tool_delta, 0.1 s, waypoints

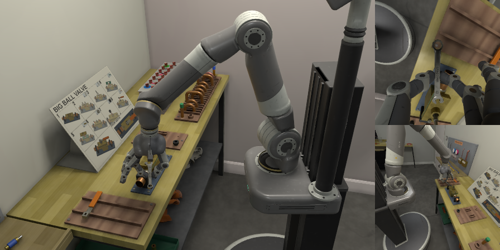R -172 828 1036, -9 100 2, -99 -9 -6, 7, tips 0 -17 175, 30 95 176, 0 14 178, -30 95 176. Base. Camera 932, -2 52 85, 100 4 0

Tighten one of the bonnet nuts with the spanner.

R500499508501500501493t500511496i500500500m500485494r500499500 B500500500
